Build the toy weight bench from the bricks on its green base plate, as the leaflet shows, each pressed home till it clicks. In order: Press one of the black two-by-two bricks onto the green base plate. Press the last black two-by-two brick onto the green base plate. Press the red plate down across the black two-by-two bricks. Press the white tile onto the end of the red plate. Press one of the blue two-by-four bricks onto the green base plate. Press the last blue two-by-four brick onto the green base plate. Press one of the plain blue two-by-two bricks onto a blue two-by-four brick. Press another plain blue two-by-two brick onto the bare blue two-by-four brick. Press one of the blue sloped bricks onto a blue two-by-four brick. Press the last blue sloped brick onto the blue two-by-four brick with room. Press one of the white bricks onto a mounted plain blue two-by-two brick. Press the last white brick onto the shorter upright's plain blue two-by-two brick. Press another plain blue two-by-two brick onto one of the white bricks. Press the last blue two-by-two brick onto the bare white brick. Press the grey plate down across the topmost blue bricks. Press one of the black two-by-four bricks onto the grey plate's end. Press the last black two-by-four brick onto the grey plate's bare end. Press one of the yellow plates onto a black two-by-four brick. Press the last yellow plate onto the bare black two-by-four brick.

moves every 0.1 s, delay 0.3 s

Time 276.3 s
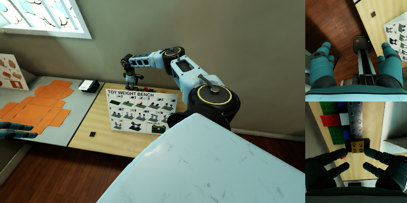C554 R464643387498600500474499403032t519476609i519524609m481523609r481477609e524563346 L397576263500600500562500578112t519566631i519434631m481434631r481566631e394532187 E448554

R559501518505543507500
R558505517506543506500
R557511517507543505500
R557515517508544503500
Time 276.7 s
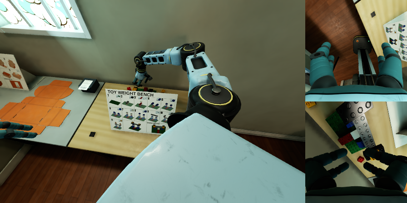C554 R482641393491599508433500425033t519476609i519524609m481524609r481476609e542559347 L397576263500600500562500578112t519566631i519434631m481434631r481566631e394532187 E448554

R557521517508544502500
R557526518508544501500
R556531518509543500500
R554533517509542499500
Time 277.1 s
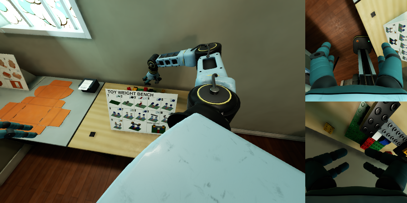C554 R501645400493598520405500468033t519476609i519524609m481524609r481476609e556558343 L397576263500600500562500578112t519566631i519434631m481434631r481566631e394532187 E448554

R544534514508535499500
R533533509506526499500
R519530505e483513504
R508525501502506499500e482511504
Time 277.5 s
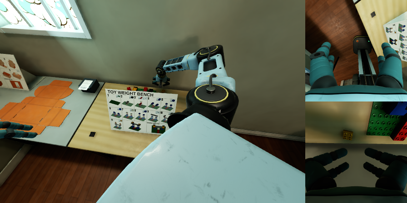C554 R520656407506595530402500518033t519476609i519524609m481524609r481476609e559560342 L397576263500600500562500578112t519566631i519434631m481434631r481566631e394532187 E448554

R501516499
hold
R500501498500500500500
hold
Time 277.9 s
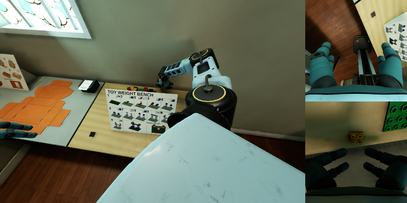C554 R527666409512594532406500535033t519476609i519524609m481524609r481476609e555564343 L397576263500600500562500578112t519566631i519434631m481434631r481566631e394532187 E448554

R500499499
hold
hold
hold
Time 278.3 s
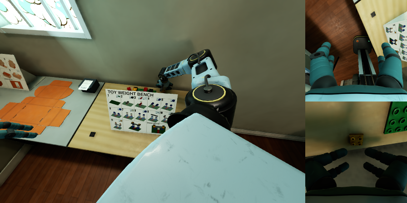C554 R527667409512594532406500535033t519476609i519524609m481524609r481476609e553565343 L397576263500600500562500579112t519566631i519434631m481434631r481566631e394532187 E448554

hold
hold
R500498497
R499498497
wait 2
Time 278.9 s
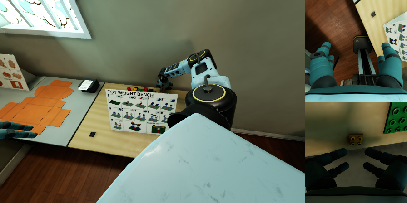C554 R527667409512594532406500535033t519476609i519524609m481524609r481476609e553565343 L397576263500600500562500578112t519566631i519434631m481434631r481566631e394532187 E448554

hold
R501508500
R501517501
R501521501
R500517500t500505500i500495500m500495500r500505500
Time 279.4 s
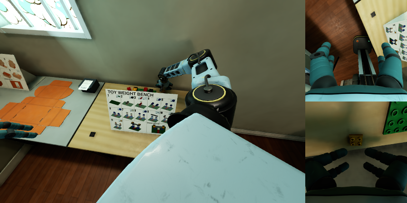C554 R526667408512594532406500535033t519476609i519524609m481524609r481476609e553565343 L397576263500600500562500578112t519566631i519434631m481434631r481566631e394532187 E448554

R500510499
R500505498t500505500i500495500m500495500r500505500
Rt500505500i500495500m500495500r500505500
Rt500505500i500495500m500495500r500505500
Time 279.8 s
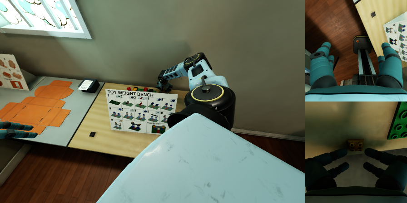C554 R527673409512594532406500535031t519477609i519523609m481523609r481477609e549569343 L397576263500600500562500578112t519566631i519434631m481434631r481566631e394532187 E448554

Rt500505500i500495500m500495500r500505500
Rt500500499i500500499m500495500r500505500
Rt500500499m500495500r500505500
Rm500495500r500505500
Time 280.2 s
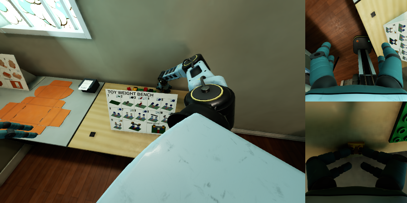C554 R527675409512594532406500535020t519482609i519518610m481517609r481483609e548570343 L397576263500600500562500578112t519566631i519434631m481434631r481566631e394532187 E448554

Rm500495500r500505500
Rm500495500r500505500
Rm500495500r500505500
Rt500502499i500498499m500499499r500501499
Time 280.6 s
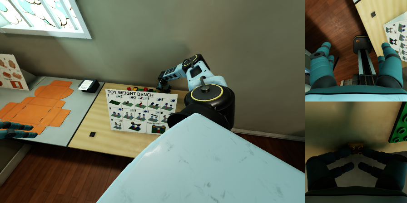C554 R527675409512594532406500535020t519482609i519519609m481511609r481489609e548570343 L397576263500600500562500578112t519566631i519434631m481434631r481566631e394532187 E448554

Rt500505498i500493497m500496496r500504496
Rt500507495i500489493m500492492r500508492
Rt500508494i500488492m500491492r500509492
Rt500508495i500487492m500492494r500508494
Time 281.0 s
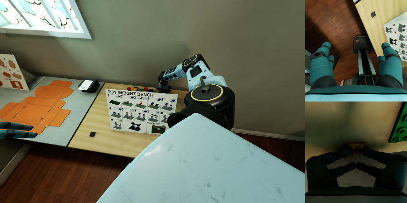C554 R527675409512594532406500535020t519483609i519519609m481507609r481493609e548570343 L397576263500600500562500578112t519566631i519434631m481434631r481566631e394532187 E448554

hold
hold
R500496499
R500492499
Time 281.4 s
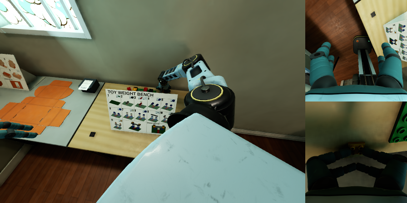C554 R527675409512594532406500535020t519483609i519519609m481505607r481495607e548570343 L397576263500600500562500578112t519566631i519434631m481434631r481566631e394532187 E448554

R500483499
R500474498500498500500
R496462494500492500500
R490454489500484500500
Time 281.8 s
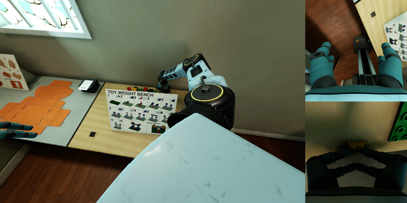C554 R526674409512594532406500535020t519483609i519519609m481505607r481495607e549569343 L397576263500600500562500578112t519566631i519434631m481434631r481566631e394532187 E448554

R481449482500471501500
R474449476500460501500
R469455472500453501500
R467462470500450500500
